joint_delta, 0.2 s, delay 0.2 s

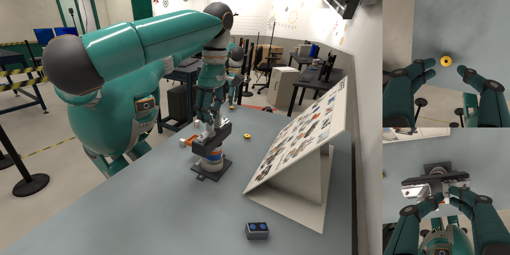R joints 130 64 -76 97 -69 102 -13, 491 -155 194, -1 -5 -100, -24 -97 5, 7, tips 0 -12 145, 12 12 146, -12 12 147. L joints 109 99 -82 119 -78 81 -45, 431 343 51, 0 -1 -100, 3 -100 1, 38, tips 0 28 145, 12 -27 146, -12 -27 147. Torso joints 392. Base. Camera 651 -602 433, -38 78 -50, 90 43 -2

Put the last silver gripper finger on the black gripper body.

R499500500500500500500502t500498500i500502500m500502500 Lt500500500i500500500m500500500
